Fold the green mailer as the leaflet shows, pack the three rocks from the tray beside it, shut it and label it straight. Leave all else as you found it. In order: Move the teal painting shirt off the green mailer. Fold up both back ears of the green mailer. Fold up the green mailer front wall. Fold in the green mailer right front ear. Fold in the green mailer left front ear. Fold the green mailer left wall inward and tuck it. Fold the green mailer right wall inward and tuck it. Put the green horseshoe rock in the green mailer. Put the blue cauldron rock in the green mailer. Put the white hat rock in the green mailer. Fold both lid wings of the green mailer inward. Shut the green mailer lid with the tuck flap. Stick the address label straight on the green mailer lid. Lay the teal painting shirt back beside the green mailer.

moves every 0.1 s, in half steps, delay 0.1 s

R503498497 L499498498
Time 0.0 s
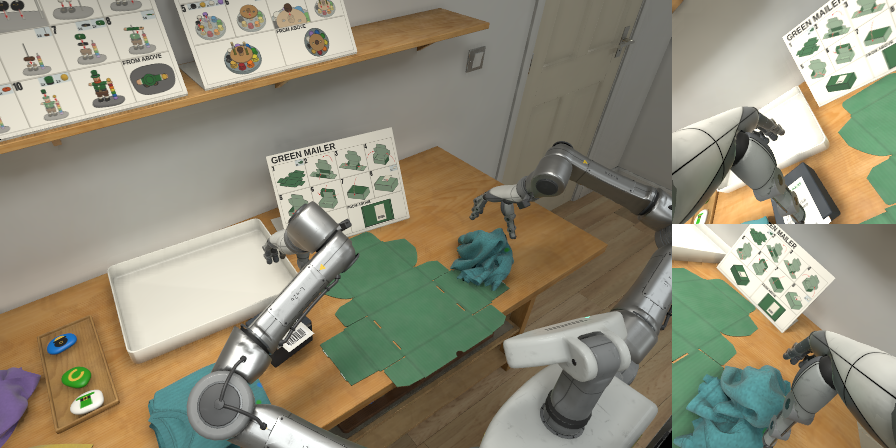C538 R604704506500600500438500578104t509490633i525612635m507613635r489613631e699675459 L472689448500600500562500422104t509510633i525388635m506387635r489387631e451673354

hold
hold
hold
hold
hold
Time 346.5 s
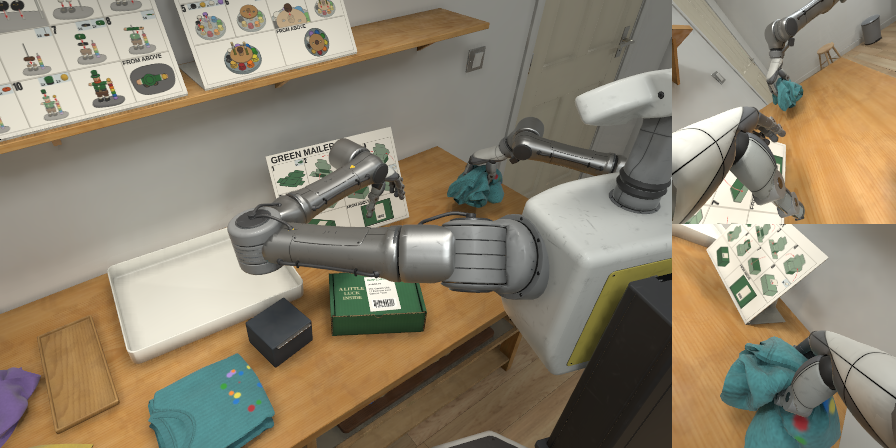C538 R609711565500600501414500552023t517538633i524592639m509563639r489576632e701664499 L530690513507600506428509431099t509506634i525391635m506391636r489391631e462641418

R486496403498492499500t502521492
R486500401498492499500t502521492
R486502401498490499500t502521492
R486502401498490501500t502521492
R486502401498492501500t502521492
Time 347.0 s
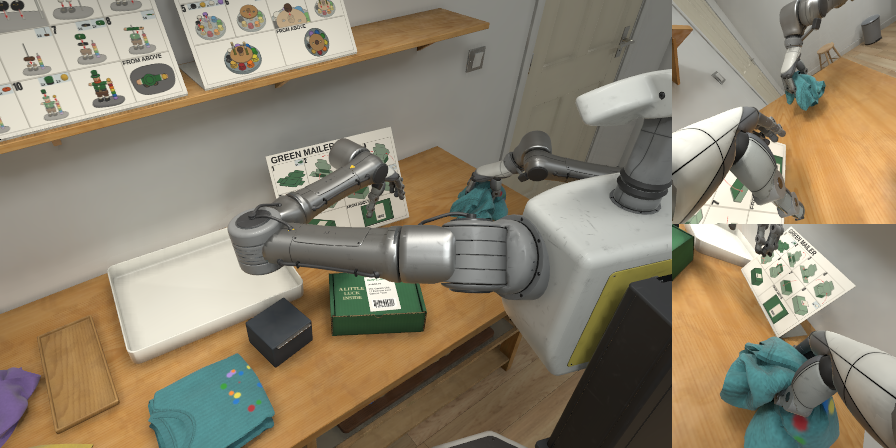C538 R605710540500600501411500545023t517538633i525591639m509563639r489576632e708669492 L530690513507600506428509431099t509506634i525391635m506391636r489391631e462641419

R486502401498492499500t502521492
R484500400498490499500t502521492
R486504401498490499500t502521492r500499500
R487510403498492499500t502521492
R489532418498494499500t502521492
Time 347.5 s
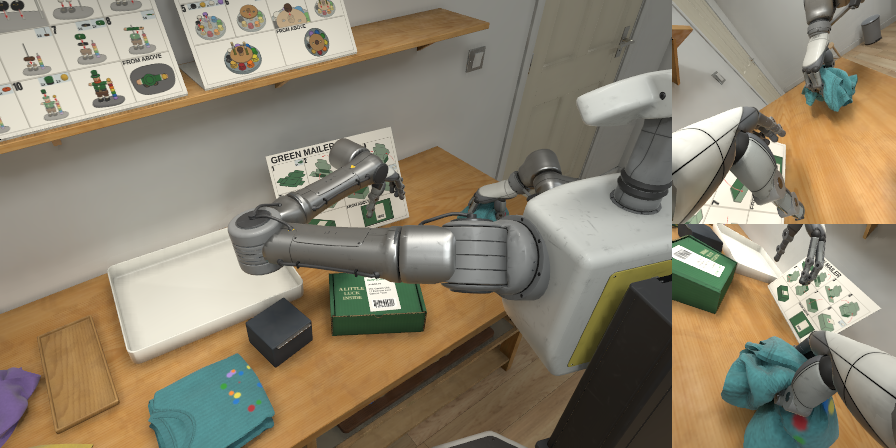C538 R601711514500600501408499538022t517538632i525591639m509563639r489576632e710676487 L530690513507600506428509431099t509506634i525391635m506391636r489391631e462642419

R491556442500494500500t502521492
R495570465t502521491
R500568485498498499500t502521491i499499499m497480491
R501554496t502521491
R502542499t502521492
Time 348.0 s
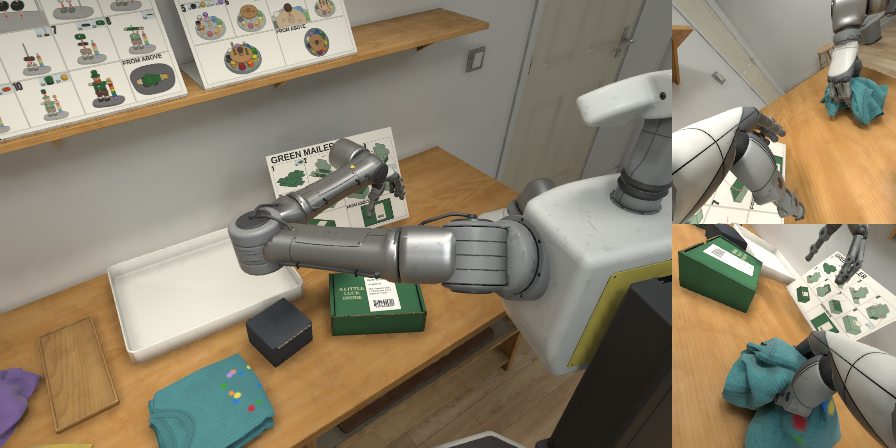C538 R599725501500600500406500535022t517538632i524590639m510563639r489576632e709686478 L530690513507600506428509431099t509506634i525391635m506391636r489391631e462642419

R502526499t502521492r500498500
Rt502522492i499499500m494479491
R501500498t502522491
Rt502522492
Rt501520492
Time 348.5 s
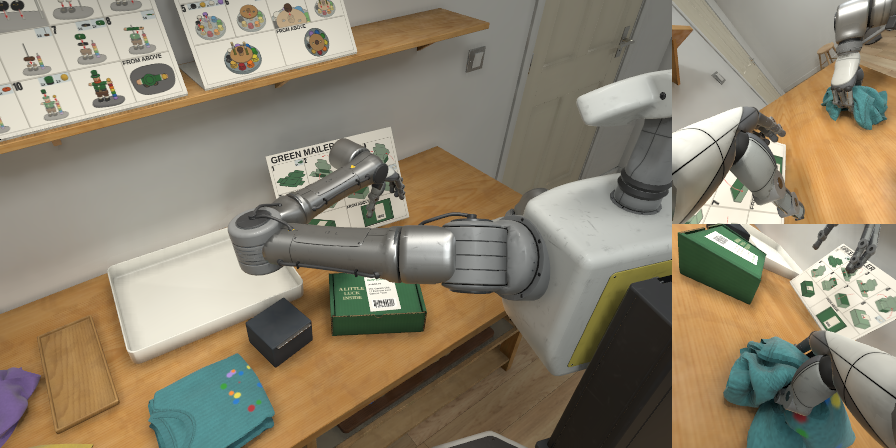C538 R599731501500600500406500535019t517541632i524590638m504562640r489574632e709689476 L530690513507600506428509431099t509506634i525391635m506391636r489391631e462642419

Rt501519492
Rt501518492
Rt501518492m504482492
Rt500514495i500502500m504484493
Rt497496502i500509500m503496497r500504501
Rt494475505i501517499m500519500r500515502
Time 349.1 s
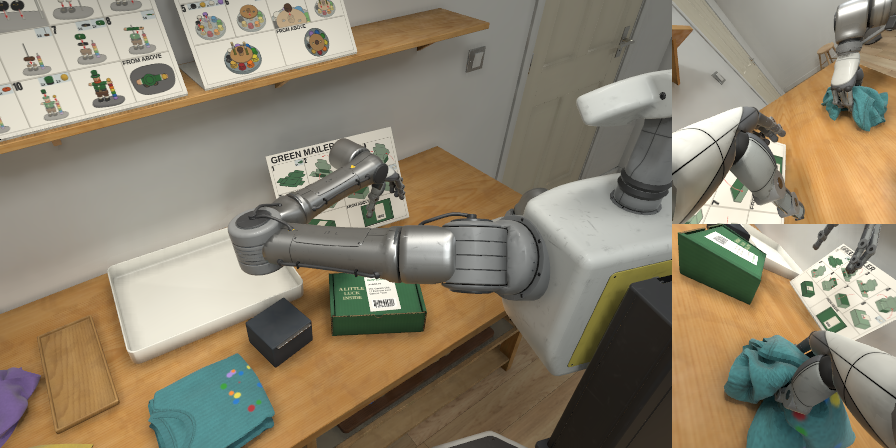C538 R599731501500600500406500535019t517542632i524591638m507563640r489574632e709689476 L530690513507600506428509431099t509506634i525391635m506391636r489391631e462642419

Rt493457502i501518497m500541497r500527501
Rt493457498i501513497m499543496r500531499
Rm499527496
Rt498487497m499512497r500513498
Rm500506499
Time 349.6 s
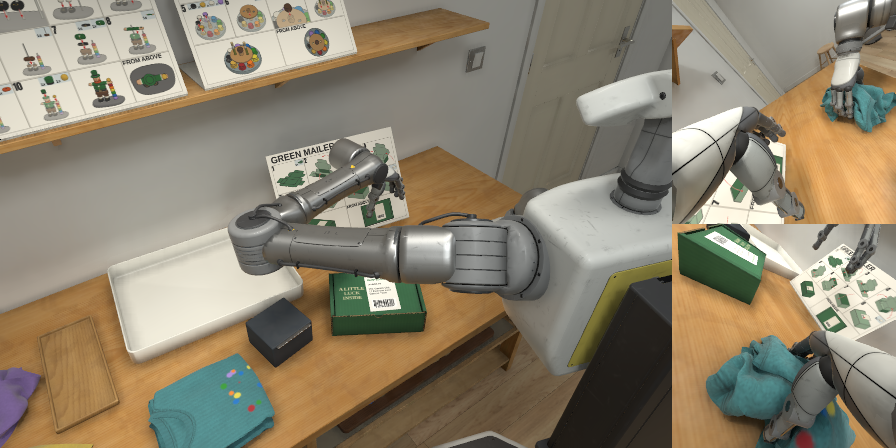C538 R599731501500600499406500535102t509493633i525612635m506608636r488609632e709689476 L530690513507600506428509431099t509506634i525391635m506391636r489391631e462642419

hold
R501486498
R501450498
R502414499
R508396502
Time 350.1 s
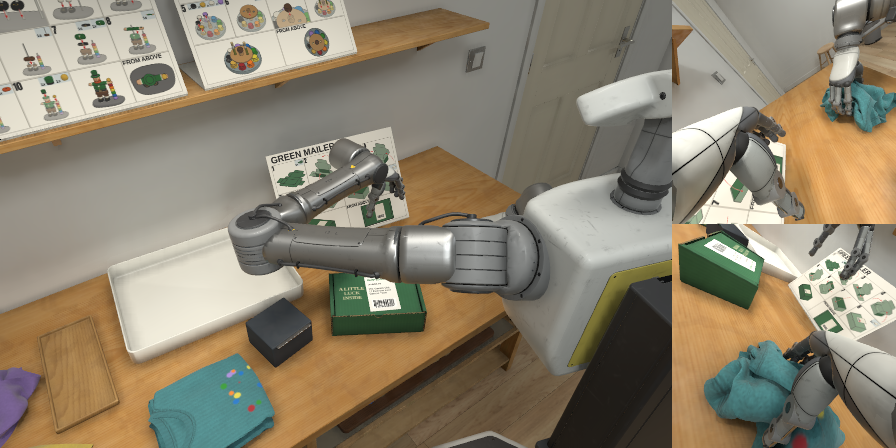C538 R599724501500600500406500535104t509490633i525613635m506613636r488613632e709687477 L530690513507600506428509431099t509506634i525391635m506391636r489391631e462642419

R515398506500502500500
R531406515500506500500
R552416523500510500500
R568426531500514500500
R576436533500514500500
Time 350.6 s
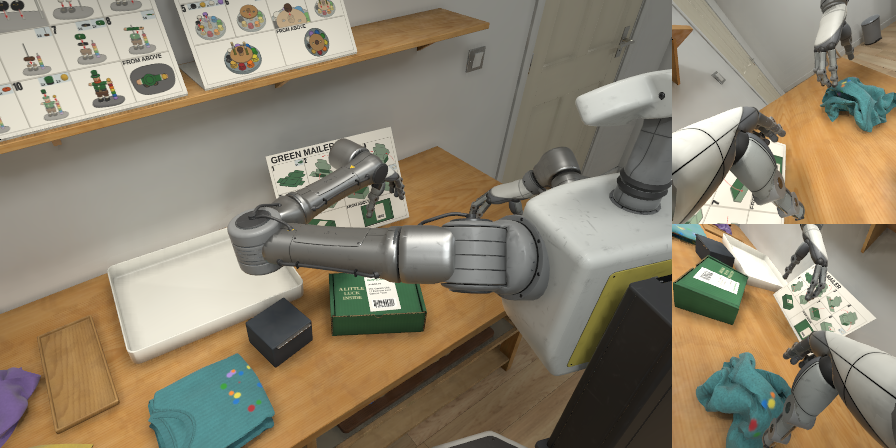C538 R607700505499600500408499540104t509490633i525613635m506613636r488613631e714674485 L530690513507600506428509431099t509506634i525391635m506391636r489391631e462642419

R578440534498514499500
R568448531499514498500
R538470519501508498500
R511490505
hold
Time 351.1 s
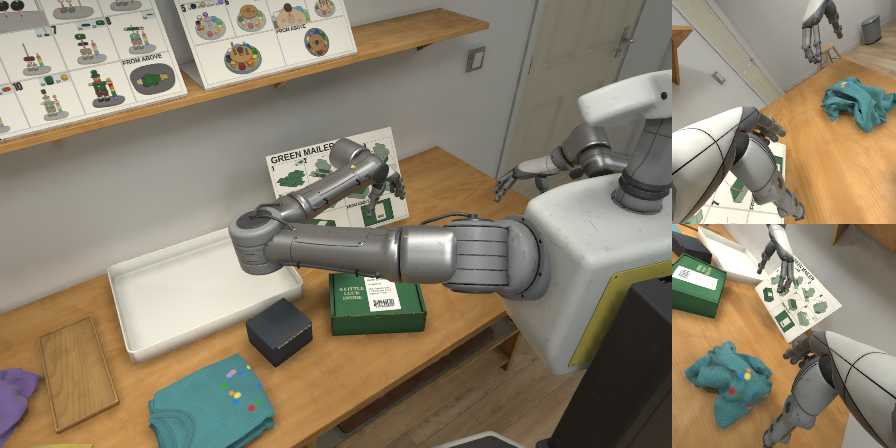C538 R622689512500600500413500549104t509490633i525613635m506613636r488613631e729658482 L530690513507600506428509431099t509506634i525391635m506391636r489391631e462642419

hold
hold
hold
R501500496
hold
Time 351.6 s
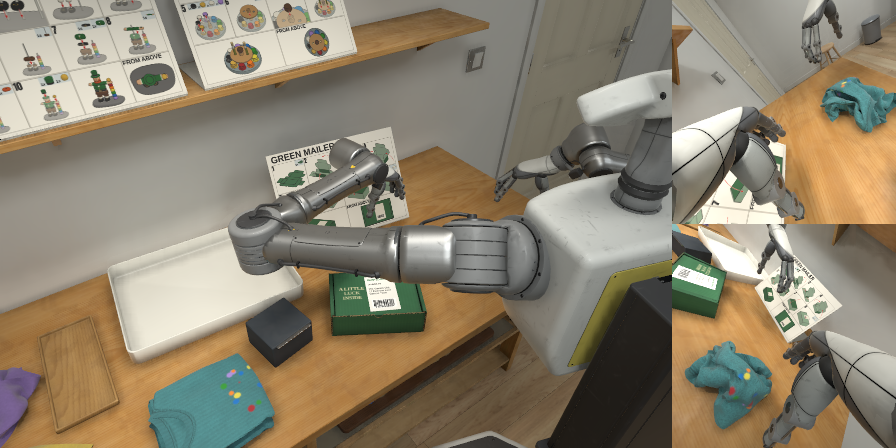C538 R622689512500600500413500549104t509490633i525613635m506613636r488613631e729658482 L530690513507600506428509431099t509506634i525391635m506391636r489391631e462642419

hold
hold
hold
hold
hold
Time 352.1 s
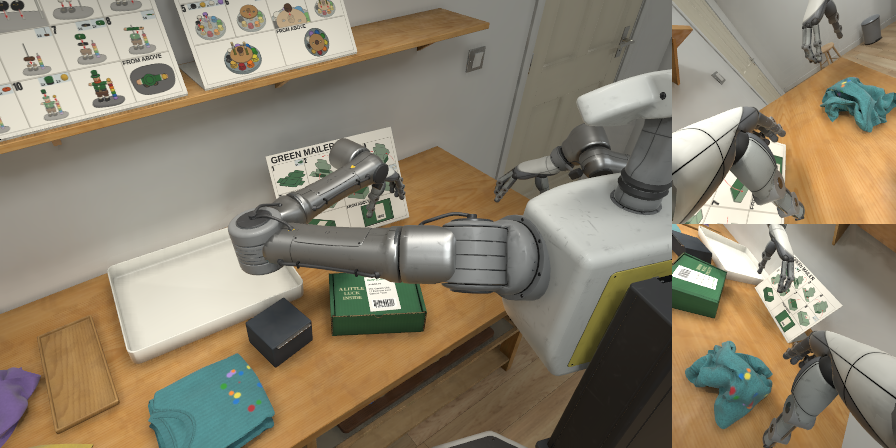C538 R622689512500600500413500549104t509490633i525613635m506613636r488613631e729658482 L530690513507600506428509431099t509506634i525391635m506391636r489391631e462642419

done
